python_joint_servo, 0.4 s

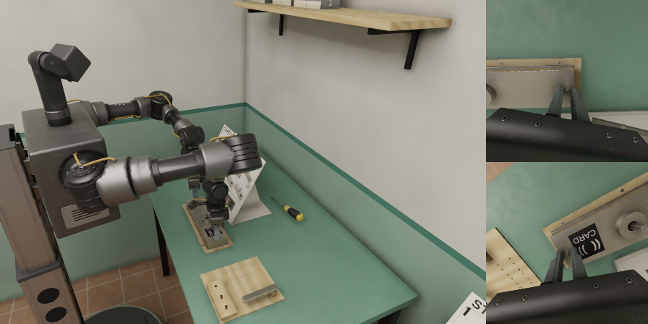R joints 101 23 -129 116 -54 -5 -159, 443 -196 51, 0 0 -100, 39 92 0, 16. L joints 89 9 -108 96 -72 -4 154, 484 71 52, 1 0 -100, 39 92 0, 16. Torso joints 742. Base. Camera 5 -1038 874, 48 73 -48, 84 -54 1
right.servo_j([1.755, 0.399, -2.248, 2.025, -0.950, -0.096, -2.772])
right.gripper.move(0.016)
left.servo_j([1.547, 0.159, -1.876, 1.681, -1.265, -0.062, 2.682])
left.gripper.move(0.016)
torso.move(0.742)
base.move(0.000, 0.000, 0.000)

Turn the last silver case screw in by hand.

right.servo_j([1.757, 0.398, -2.254, 2.024, -0.944, -0.093, -2.895])
right.gripper.move(0.000)
left.servo_j([1.534, 0.161, -1.860, 1.675, -1.281, -0.069, 2.793])
left.gripper.move(0.000)
